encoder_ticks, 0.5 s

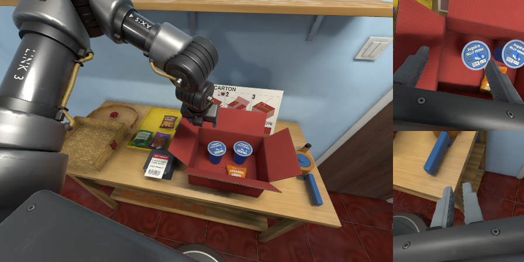R joints 39 100 -78 112 -4 16 -111, 422 -508 143, 63 46 -62, 59 -81 0, 14. L joints 123 17 -116 124 -69 -8 19, 522 144 276, 46 3 -89, 9 -100 1, 80. Torso joints 756. Base. Head 20 46. Camera 126 27 653, 66 23 -72, 34 -94 0
2491,3182,1163,3317,2005,2228,786,14,3451,2241,734,3459,1266,1958,2264,80,756,0,0,2048,2271,2570

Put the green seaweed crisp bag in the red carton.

2491,3181,1163,3317,2005,2226,786,14,3452,2478,655,3558,1281,1762,2100,80,756,0,0,2048,2270,2569
